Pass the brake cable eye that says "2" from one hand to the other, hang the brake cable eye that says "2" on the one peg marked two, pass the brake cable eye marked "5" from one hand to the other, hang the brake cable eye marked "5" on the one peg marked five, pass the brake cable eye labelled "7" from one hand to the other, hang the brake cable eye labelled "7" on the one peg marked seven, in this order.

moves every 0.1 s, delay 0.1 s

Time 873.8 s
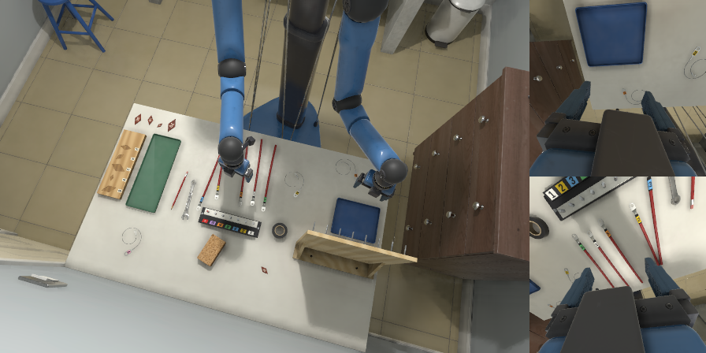C573 R475783338500600500413500549094e474736417 L596783319500600500413500549094e574749392

hold
B500502504
B500506514
L501500500 B500513527
B500519539
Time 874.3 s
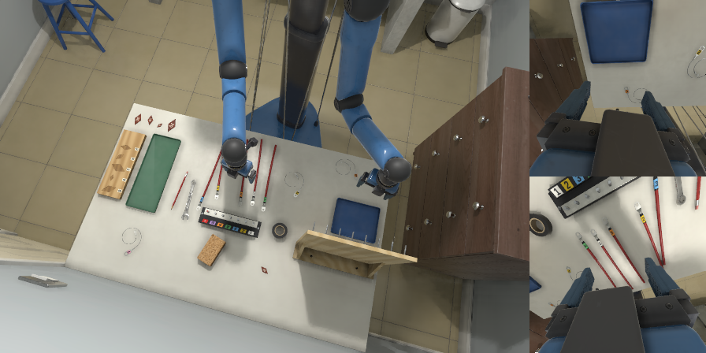C573 R482783335501600500411501545094e478736413 L604782321501600500411501545094e579749393

B499524550
B498528560
B498532567
B499534572
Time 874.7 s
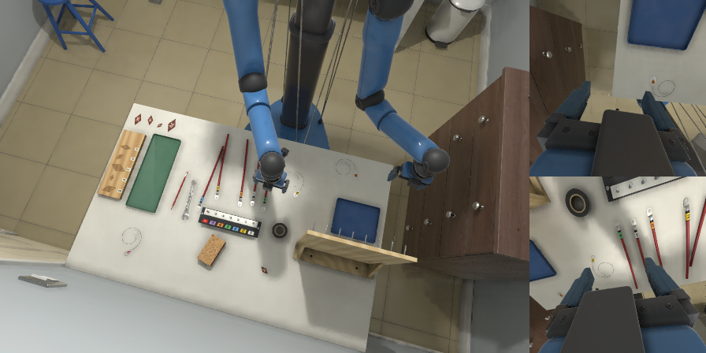C573 R517783323500600500404500528094e498736400 L639783331500600500404500528094e602749397

B498534573
B498534573
B498532569
B499529563
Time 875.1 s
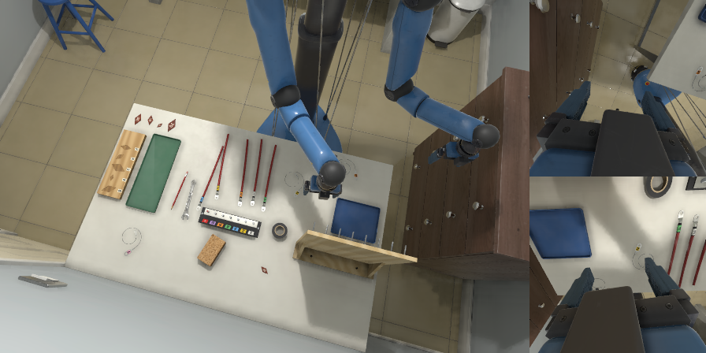C573 R562783317500600500400500507094e526736388 L679783353500600500400500507094e627749409

B499525555
B499521545
B499516533
B500509519
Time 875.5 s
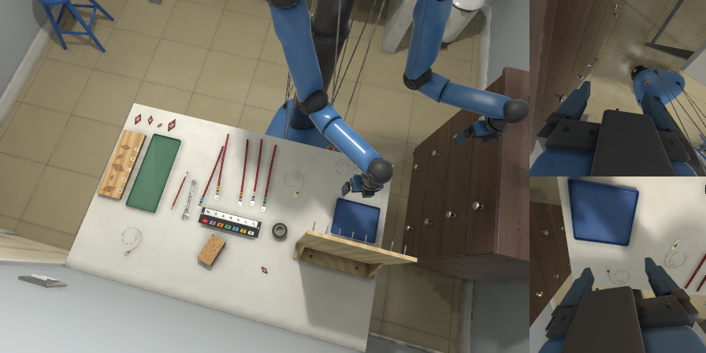C573 R590783320499600500400500493094e545736385 L702783371500600500400500493094e642749419

hold
hold
R489504499500503500460 B500500500
R480508500500507500460
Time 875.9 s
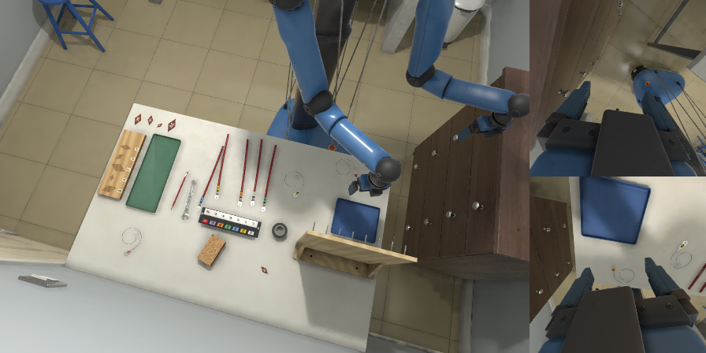C573 R590784320500600500400500493094e545737385 L702783372500600500400500491094e643749420

R470512502500511500460
R461514502500515500500
R455514502500517500460
R451514502500517500461
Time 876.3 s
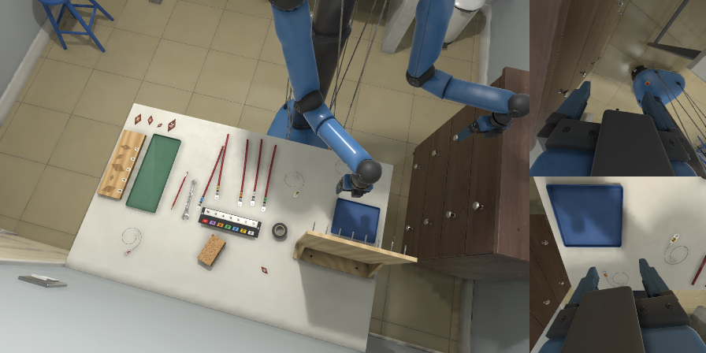C573 R574789321500600500401500514060e536742390 L703783373500600500400500491094e643749420

R450514503500517500500
R451515503500518500500
R453516503500518500500
R454518504500517501500
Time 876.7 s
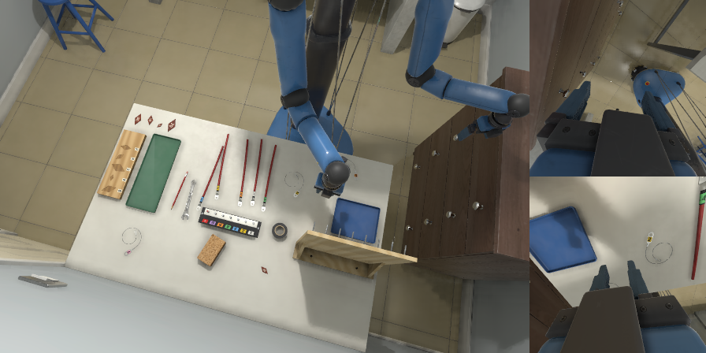C573 R552796322501600500409501541035e526747397 L702783372500600500400500491094e643749420

R455522504500516501500
R458526504500515500500
R466533503500512500500
R475537503500509501500
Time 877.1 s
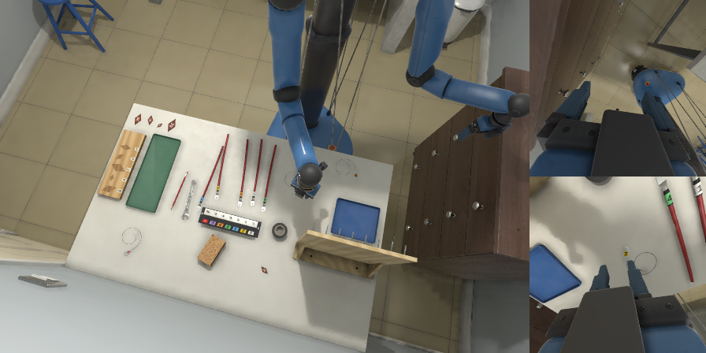C573 R534808324501600501420500560035e521749403 L703783373500600500400500491094e643749420

R487532501499505501500
R496523501
R499512501
R500503500500500500500
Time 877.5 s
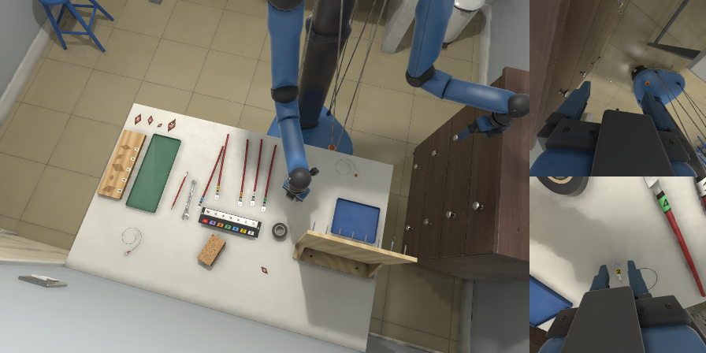C573 R531819325500600500423500563035e520749403 L703783372500600500400500491094e643749420

hold
hold
R502507500
R504514501
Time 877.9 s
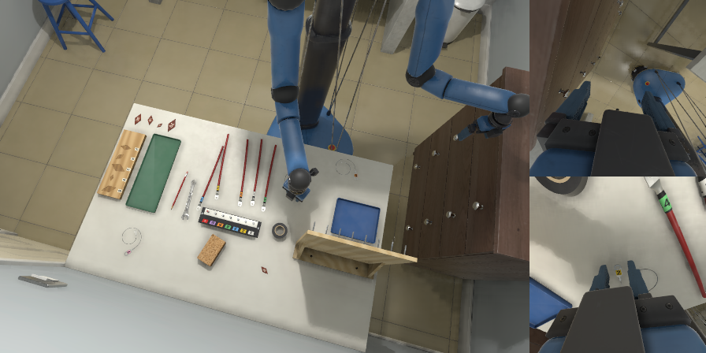C573 R531820324500600500423500564035e520749403 L703783373500600500400500491094e643749420

R503515501
R502512500500500500474
R501508500
R500503500
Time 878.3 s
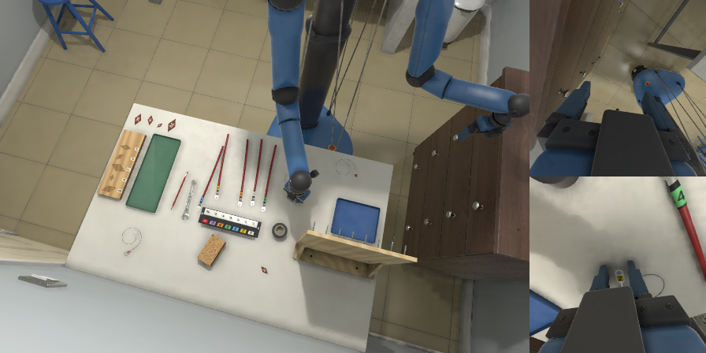C573 R532825325500600500423500564031e520749402 L703783373500600500400500491094e643749420

hold
hold
hold
R500503499500499500493
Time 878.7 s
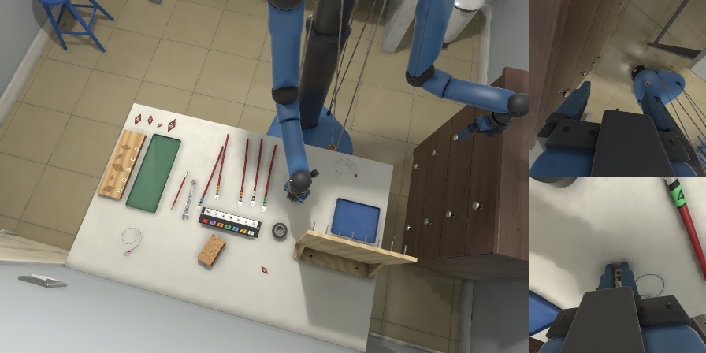C573 R532825325500600500423500564015e520749402 L703783373500600500400500491094e643749420

hold
R500503499500500500500
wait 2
R500493499 L494503495498501501460
R500481499 L486507490497502503460
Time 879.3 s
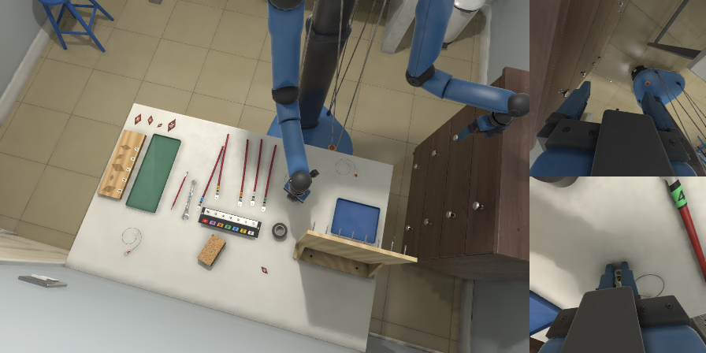C573 R532825325500600500422500563015e520749402 L702783372500600499400500491094e643749420

R502466499498498497500 L477511485495504505460
R505458499496495494500 L469514482492505507500
R508461498495492491500 L463514480491506508460
R510468498494490489500 L459512479491506510460
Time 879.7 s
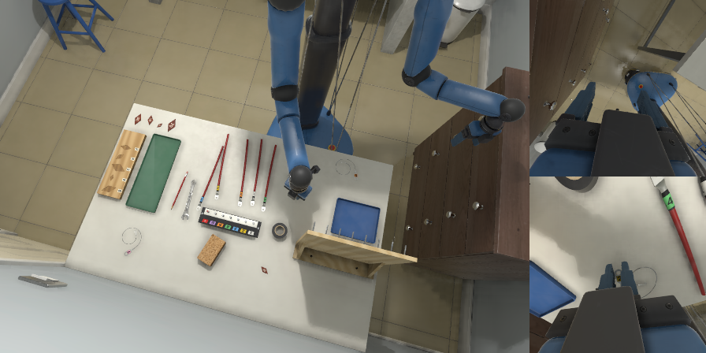C573 R534810324506600495420508559015e519750406 L691788365491599491400491498063e638750423

R510475498493489488500 L457510479492506511472
R511478498492489488500 L457508479493506512500
R512479498492489488500 L457504480493506513500
R512480499492489488500 L456502482493506513500
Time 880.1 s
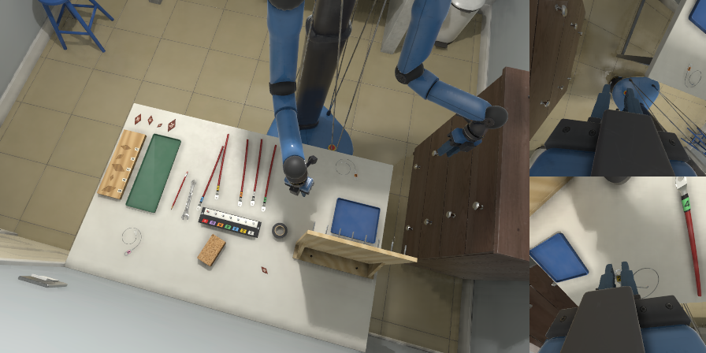C573 R538799323525596487414528543015e518751411 L672793356473595482404475509028e634751425

R511480501492489488500 L457499483494507513500
R511481502492489488500 L458497484494507514500
R512482501492489488500 L459495486495507514500
R512482501492488488500 L460493487496508514500
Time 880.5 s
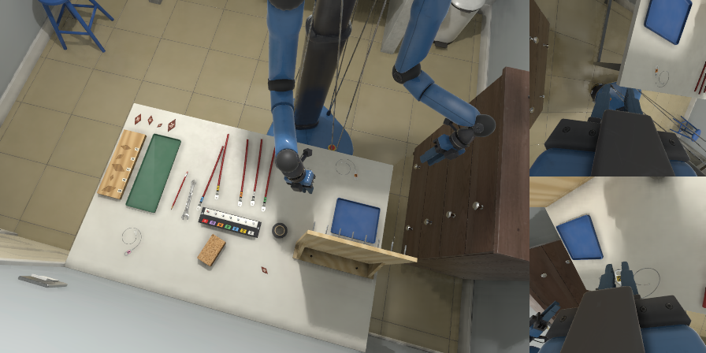C573 R544790323545587481415548523015e517751414 L653792349453585478412457522028e632751425

R511483501492489488500 L461491487496508514500
R511484501492489488500 L462490488496508514500
R511484502492489489500 L463489490497508513500
R512484502492489489500 L464488491497509513500
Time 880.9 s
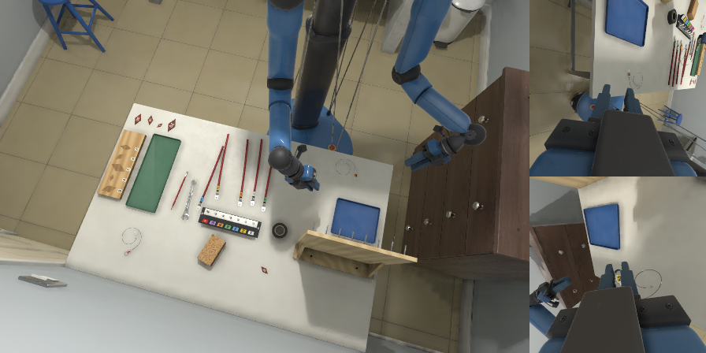C573 R549783324563575480423564502015e516751414 L636788344434573481426442534028e632751423

R511484502492489488500 L465487492497509513500
R510485502492490488500 L466486492497509513500
R510486502491490488500 L466486492497509513500
R510485502491490488500 L467486493497509513500
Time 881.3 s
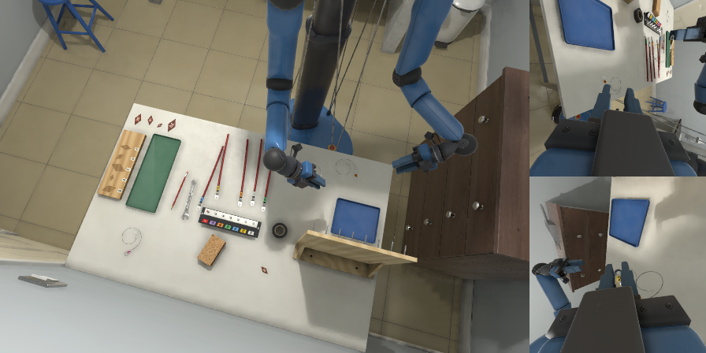C573 R554776324578561482437575481015e515751414 L620783341419558488444431546028e632750419

R510485502492490488500 L468485493498509513500
R510486503491490488500 L468484493498510512500
R509487503491490488500 L467484493497509513500
R509487503491490488500 L467484493497509513500
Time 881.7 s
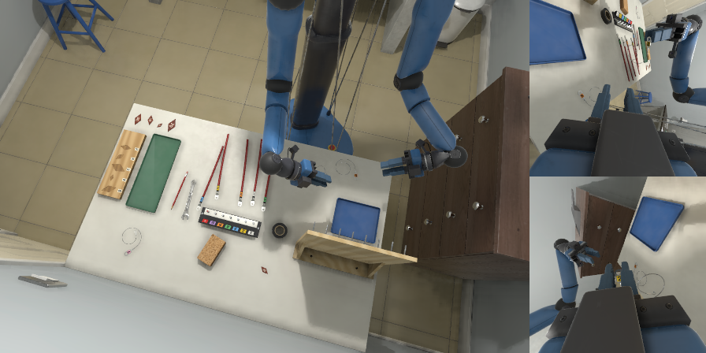C573 R558770326589543488456581462015e515751411 L605776338409541500466424555028e632749412

R509487504491490488500 L466484494497509513500
R509487504492490488500 L465484493497508513500
R508487504492490488500 L464484493498507513500
R508489505492490489500 L462484493498507513500
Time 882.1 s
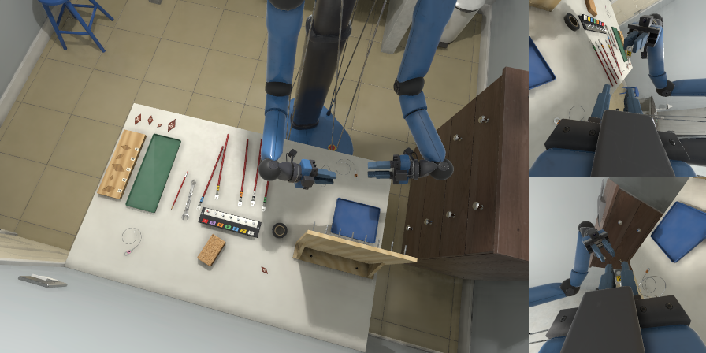C573 R562764327597525498478581445015e514750407 L589769335403522511489422561028e630747405

R506492505493492491500 L461487495498506511500
R504494504496495494500 L462492498499504508500
R503496502498498497500 L470496501499501505500
R501498501 L480499502500500502500
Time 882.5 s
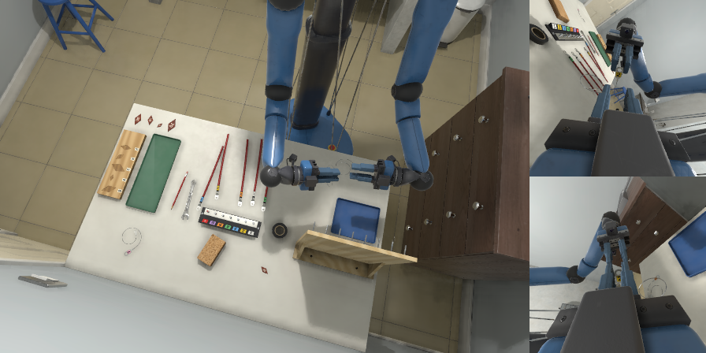C573 R564761328599514506493577437015e514749405 L573765333402508519506422563028e625745401

L491500502
hold
hold
hold
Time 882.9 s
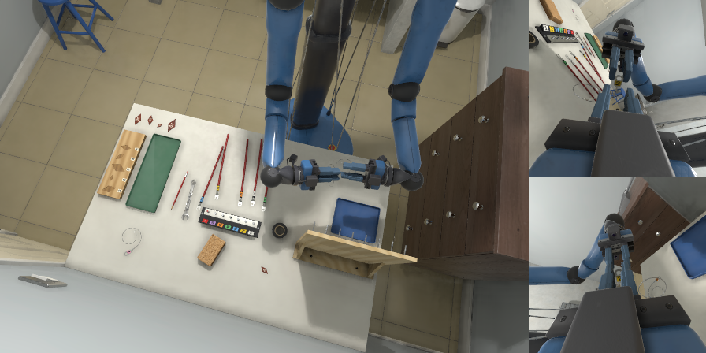C573 R565760329599513506494577437015e514749405 L569764334402507518506422563028e625745401

hold
L493501502499499500500
L486503504499499501500
L483503504
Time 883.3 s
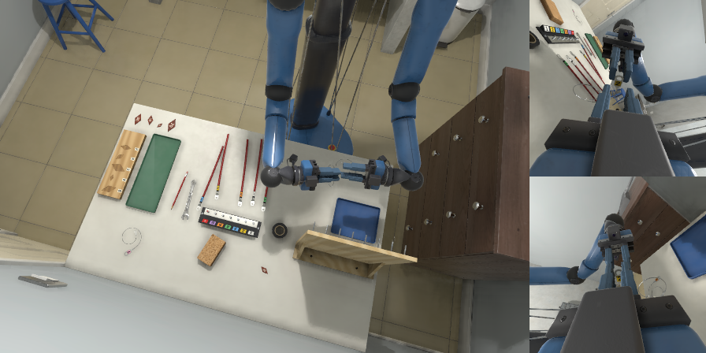C573 R565761329599513506493577437015e514749405 L567765334402507518506423563028e624746403

L485501503500500500481
L492500501
hold
L501500500
